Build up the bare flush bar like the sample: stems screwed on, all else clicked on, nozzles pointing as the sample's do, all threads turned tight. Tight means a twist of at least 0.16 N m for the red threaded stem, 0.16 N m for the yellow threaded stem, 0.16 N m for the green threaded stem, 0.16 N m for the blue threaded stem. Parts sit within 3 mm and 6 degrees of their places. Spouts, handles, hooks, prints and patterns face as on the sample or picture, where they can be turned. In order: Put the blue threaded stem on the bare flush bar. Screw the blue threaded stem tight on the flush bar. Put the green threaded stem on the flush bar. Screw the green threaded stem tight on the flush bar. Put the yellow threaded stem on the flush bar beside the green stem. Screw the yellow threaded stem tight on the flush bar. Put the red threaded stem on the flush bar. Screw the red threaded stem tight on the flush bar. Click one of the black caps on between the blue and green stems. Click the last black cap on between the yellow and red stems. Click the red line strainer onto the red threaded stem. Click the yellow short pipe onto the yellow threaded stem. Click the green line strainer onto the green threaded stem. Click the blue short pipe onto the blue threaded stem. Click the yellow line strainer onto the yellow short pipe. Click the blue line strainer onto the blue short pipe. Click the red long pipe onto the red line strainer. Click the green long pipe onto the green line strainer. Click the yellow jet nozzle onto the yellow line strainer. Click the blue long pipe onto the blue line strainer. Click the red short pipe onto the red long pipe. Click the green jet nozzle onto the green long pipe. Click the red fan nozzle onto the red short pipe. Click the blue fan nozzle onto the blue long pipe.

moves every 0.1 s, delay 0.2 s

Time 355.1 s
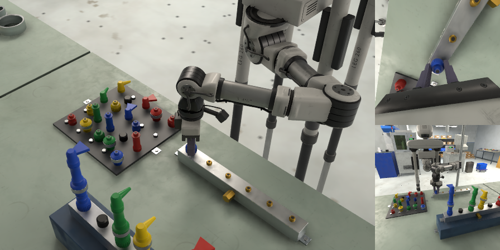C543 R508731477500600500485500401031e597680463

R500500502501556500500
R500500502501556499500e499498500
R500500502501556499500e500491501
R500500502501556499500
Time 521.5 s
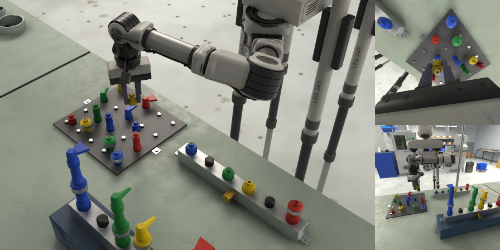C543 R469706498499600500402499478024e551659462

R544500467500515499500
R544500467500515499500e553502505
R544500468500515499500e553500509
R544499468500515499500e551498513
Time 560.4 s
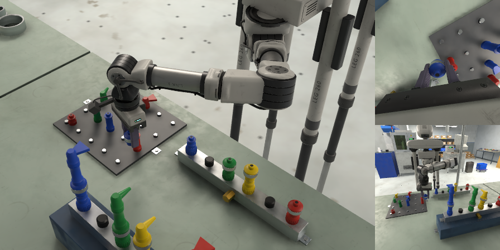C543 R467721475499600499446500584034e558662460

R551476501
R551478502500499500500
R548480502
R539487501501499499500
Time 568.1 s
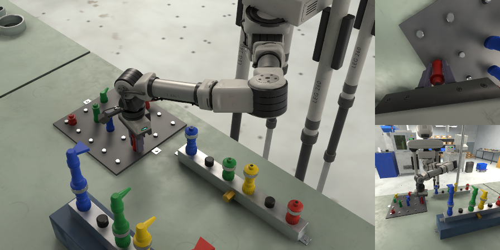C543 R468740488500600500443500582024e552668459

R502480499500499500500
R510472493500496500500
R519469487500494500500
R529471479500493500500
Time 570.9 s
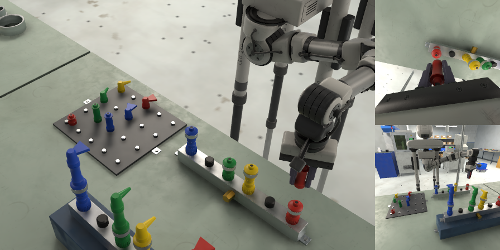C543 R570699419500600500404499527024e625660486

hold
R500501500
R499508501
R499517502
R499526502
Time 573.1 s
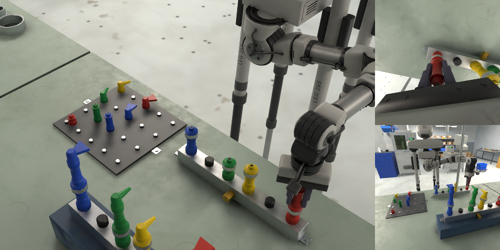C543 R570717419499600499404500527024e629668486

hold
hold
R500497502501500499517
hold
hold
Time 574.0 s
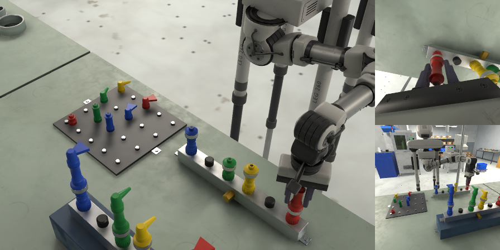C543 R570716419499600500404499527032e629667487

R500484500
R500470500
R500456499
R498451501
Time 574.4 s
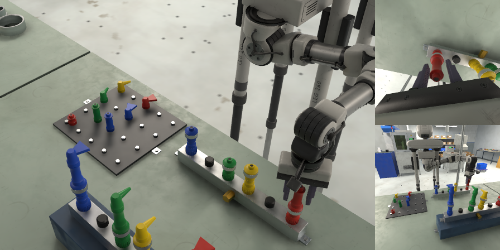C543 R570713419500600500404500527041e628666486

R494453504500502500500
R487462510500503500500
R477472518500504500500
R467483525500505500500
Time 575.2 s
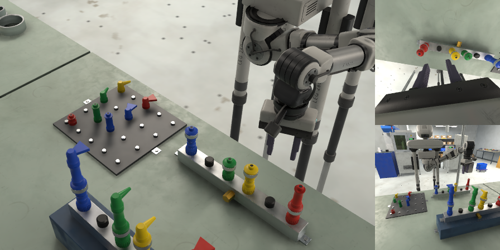C543 R556685430500600500406500535041e621652486

R456511533500505500500e484504485
R456513533501505501500e482502485
R456513533501505501500
R457513533500505500500
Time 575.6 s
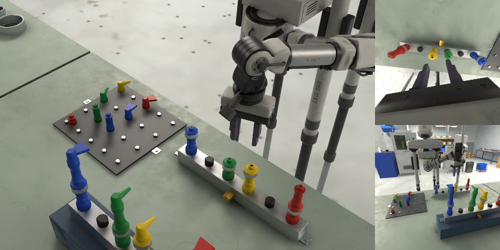C543 R537689444501600499409501542041e615653481

R457514533500506500500
R456514533500506501500e469495486
R456513533500505501500e465503482
R457513533500505500500e460512478
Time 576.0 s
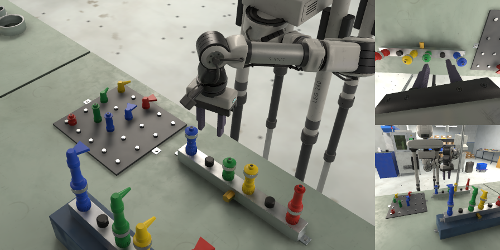C543 R520694456501600499412501548041e604652474

R456514533501505500500
R456513532500505501500
R457513533500505501500
R457513533500505500500e450507490
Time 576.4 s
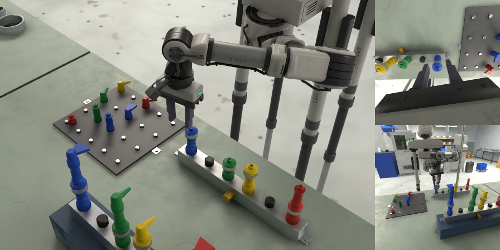C543 R499700472501600500417501555041e587654466

R456513533500505500500e447515490
R456514533500506501500
R457514533500506501500
R457513533500505501500
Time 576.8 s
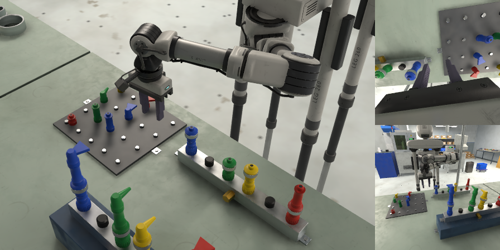C543 R480706487501600500421501561041e565656462

R456513532500505501500
R456514533500505500500
R457514533500505500500
R458515532500505501500
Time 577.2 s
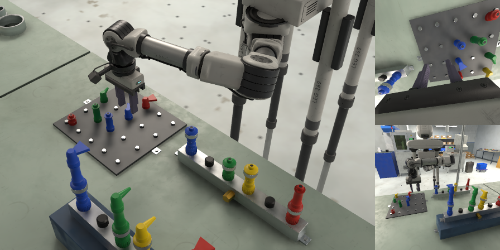C543 R463711499500600500426500567041e543659464

R459516531500505501500
R464516527500505501500
R474514520500504501500
R485510511
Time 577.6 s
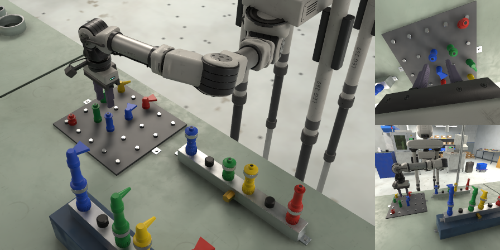C543 R443718515501600500432500573041e521662471

R494505504
hold
hold
R500507500
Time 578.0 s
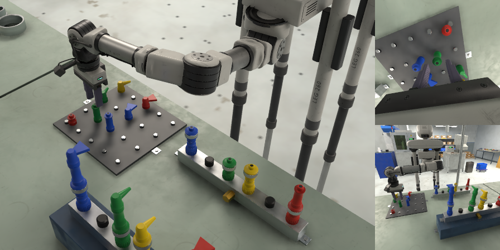C543 R435723520500600500434500575041e513665476

R499515500
R499523500
R500528500
R500528500
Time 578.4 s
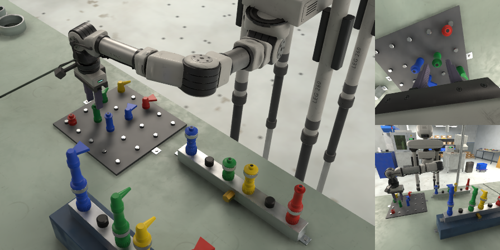C543 R435725520500600500434500575041e513666475

R500525500
R500518500
R501511500
R501505500
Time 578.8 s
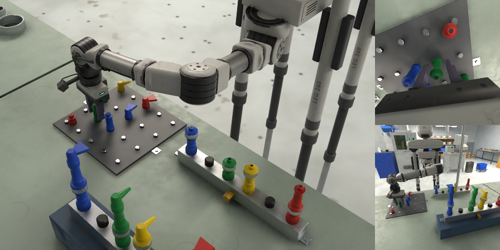C543 R434737520500600500434500575041e512672475

hold
hold
R500500500500501500460
hold
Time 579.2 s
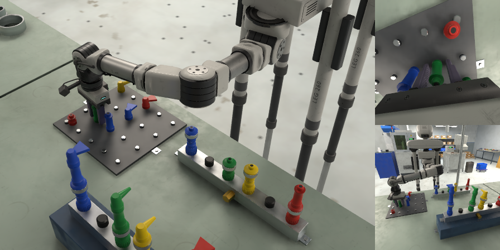C543 R435740520500600500434500575041e512673474

hold
hold
hold
hold
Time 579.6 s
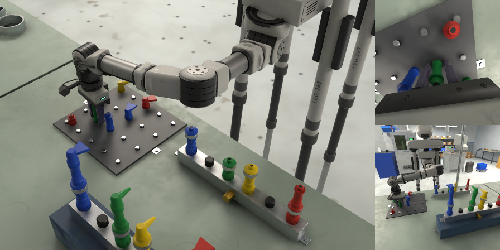C543 R435740520500600500435500576032e512673474

R499498500
R499489500
R500478500
R503467498
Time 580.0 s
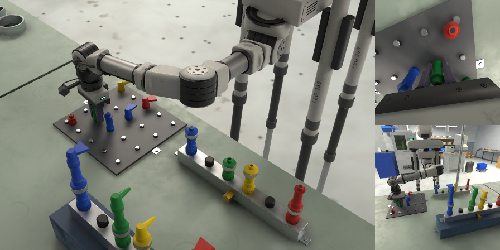C543 R435740520500600500435500576024e512673474

R507461495
R515461489
R524465484
R533470478
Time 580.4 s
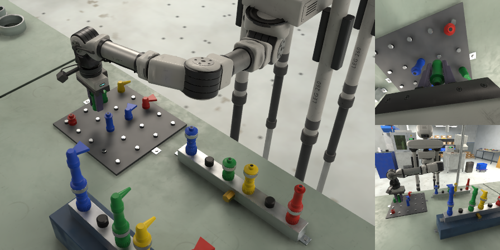C543 R437725519499600500435500576024e514667474

R539475473
R542480471500499499500
R544484470
R545487469
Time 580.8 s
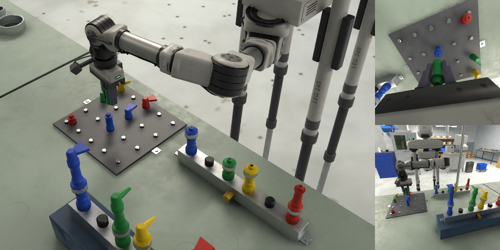C543 R451713509499600500435500576024e529660468

R545489469e552497489
R545491469501500499500e553499492
R545492469
R545492469
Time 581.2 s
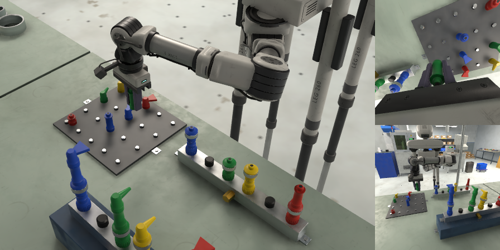C543 R471707496499600500434500575024e551658462

R546492469
R546492469
R545492469
R545492469
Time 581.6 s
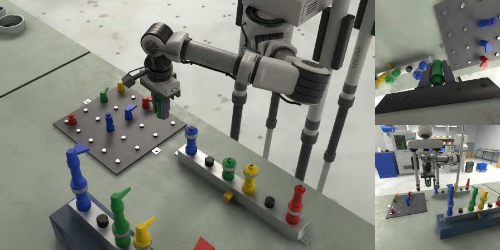C543 R491704482499600500434499575024e574660461

R545492468e548498516
R545493468500501499500e547489522
R545493469
R545494470
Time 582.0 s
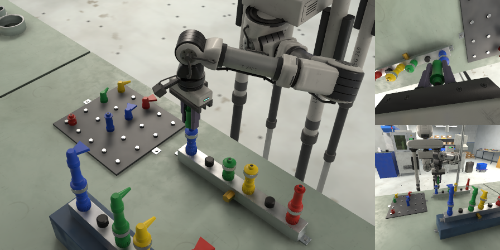C543 R508701471499600500434499575024e595663465

R543496471e534502520
R534500477e527492521
R523502484e517493515
R511502492
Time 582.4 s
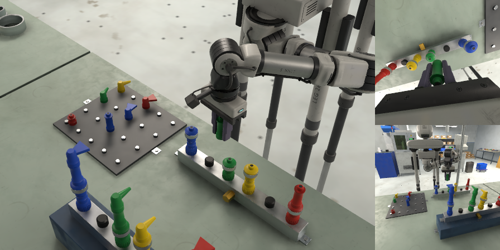C543 R529699456500600500435500576024e612663474

R504502497
hold
hold
R499508502
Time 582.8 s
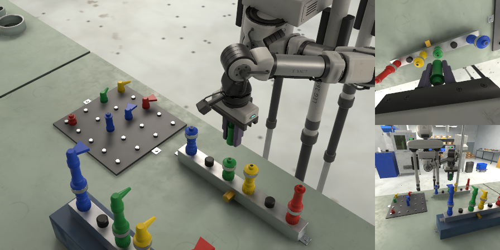C543 R533699453500600500435500576024e617661478

R499518503
R500526502
R500529500
R500526500
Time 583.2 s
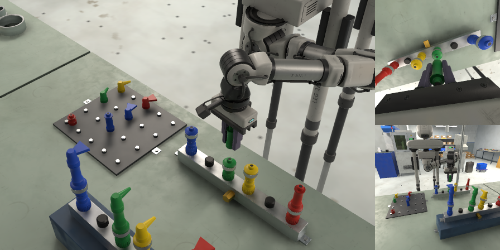C543 R533704454500600500435500576024e618663478

R500519500
R500512500
R500510500
R500510500
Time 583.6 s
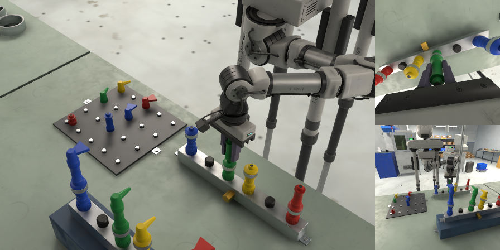C543 R533714454500600500435500576024e619669477

R500513501
R500513502
R500518502
R500519502
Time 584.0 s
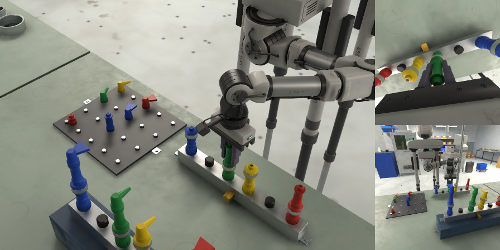C543 R533717454500600499435501576024e619670477

hold
hold
R500512502
R501507501
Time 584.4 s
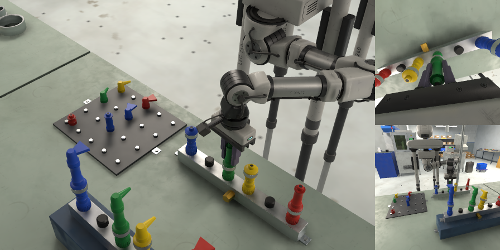C543 R533717454499600499435500576024e619671477

R501502501
R500498502
R500497502
hold
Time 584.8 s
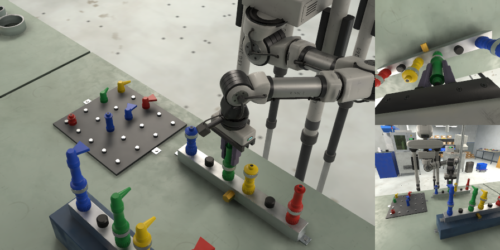C543 R533717454499600499435500576024e620671477

hold
R501497501501500499517
hold
hold
hold
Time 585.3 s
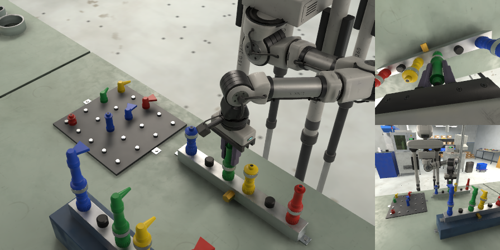C543 R533717454499600500435499576024e620671477

R500498501500500499500
hold
R500495500
R500485500
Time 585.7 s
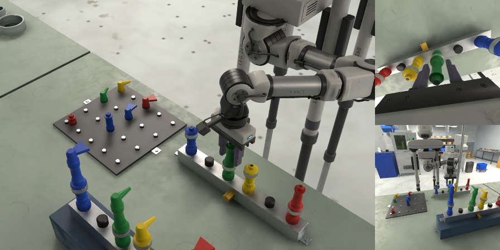C543 R533716454500600500435500576041e619670477

R500472500
R500459500e496477504
R499453501
R496455504
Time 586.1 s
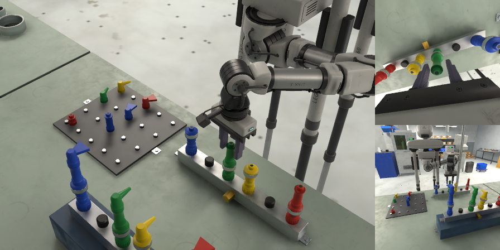C543 R533707454500600500435500576041e619667477

R491464510
R485474518
R478484527
R471494536e481483496
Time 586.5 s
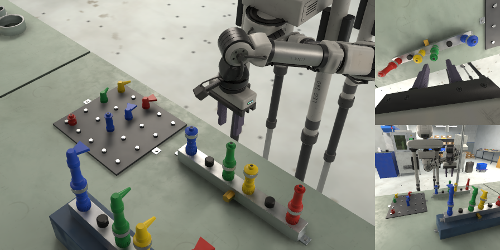C543 R531690457500600500435500576041e615657478

R468504540500501500500e479484495
R467510541e476486493
R467513541e471498485
R468516541e466506480
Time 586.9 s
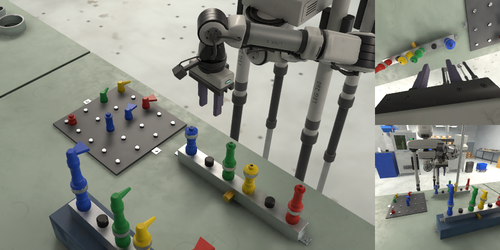C543 R518688472500600499436501577041e607650477

R468518540e463504482
R468518540500501501500e458508481
R468518540e454510482
R468519540e449514483
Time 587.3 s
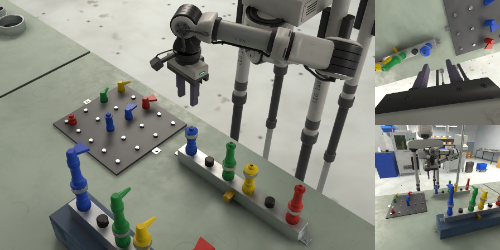C543 R504695490501600499436501577041e593649470

R469519540e448508489
R468518540500501500500e445509492
R468518540e443511495
R468519539
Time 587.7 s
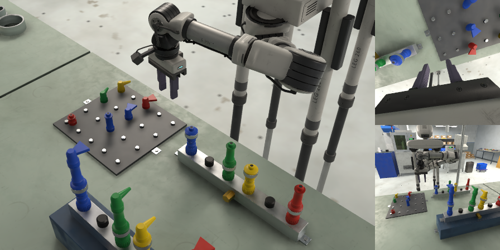C543 R491703507500600499436501577041e571654463

R468519539501501501500
R469518540
R469518540500501501500e444515512
R468518539e444518515
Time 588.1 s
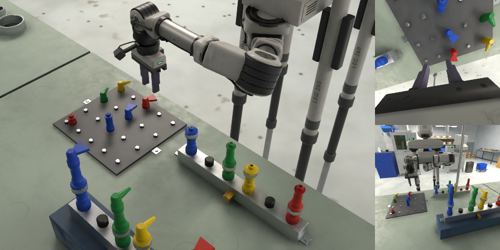C543 R477711524500600500437500578041e546656464

R468519539e448512520
R469519539
R469520539500501501500
R469521537
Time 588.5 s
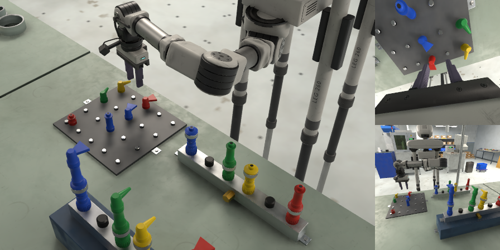C543 R465718539501600500438501578041e523661471

R474520531
R482516523
R490511513
R496505505
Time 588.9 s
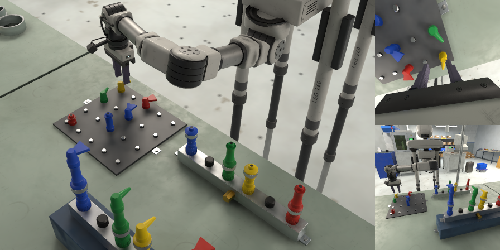C543 R451728556501600500439501579041e505664482

hold
hold
hold
hold
R500507500
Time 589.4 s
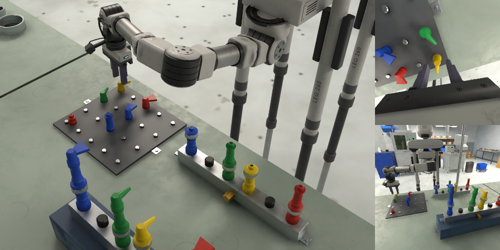C543 R449730558500600500439500579041e501666485

R499515500
R499520500
R500520500
R500515500
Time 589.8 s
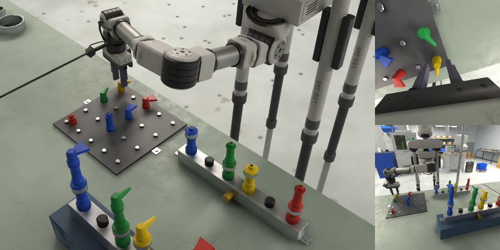C543 R449733558500600500439500579041e501667485

R500510500
hold
hold
R500500500500500500460
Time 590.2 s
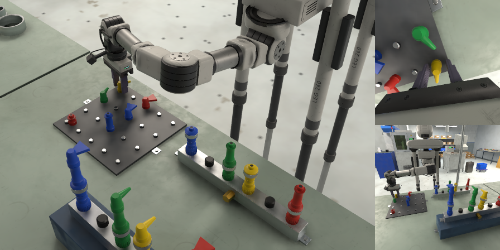C543 R449740558500600500439500579041e500671485

hold
hold
hold
hold
hold
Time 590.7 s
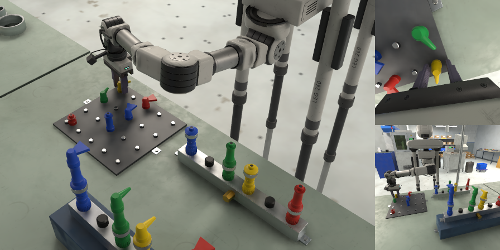C543 R449740558500600500439500579040e500671485

R500499500
R500491500
R502482497
R510477488500498500500
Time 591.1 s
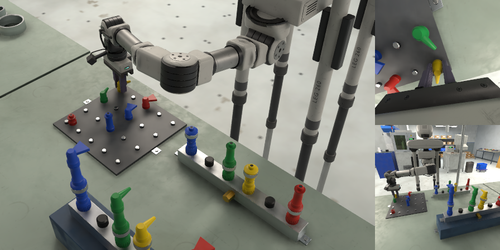C543 R449740558500600500439500579024e500671485

R519476477500497500500
R526477467500497500500
R531480462500497499500
R533482460500497499500
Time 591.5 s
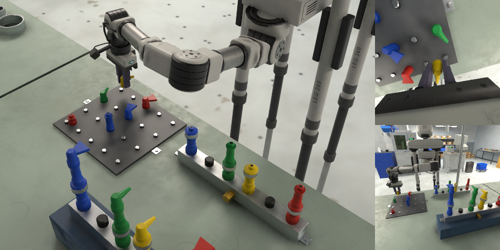C543 R455730551499600500436500577024e506666481

R534483459500497499500
R534484459500496499500
R534485459500496499500
R534486459500497500500
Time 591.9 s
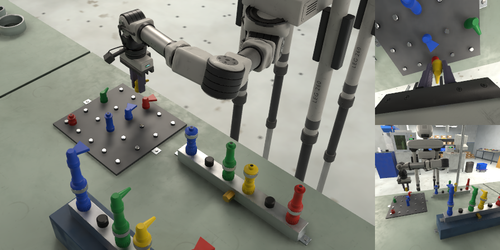C543 R467723536500600500433500575024e526662468

R534486459500497500500
R534485458500496499500
R534485458500496499500
R533486458500497499500
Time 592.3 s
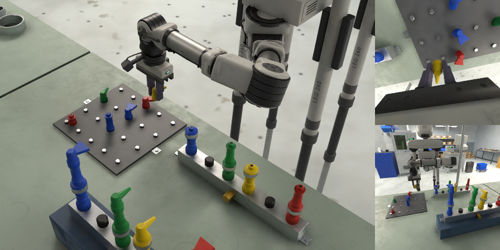C543 R484716516499600500429499571024e551662461

R533486459500497499500
R533486459500496499500
R534485458499496500500e552497513
R534485458500497500500e553490518
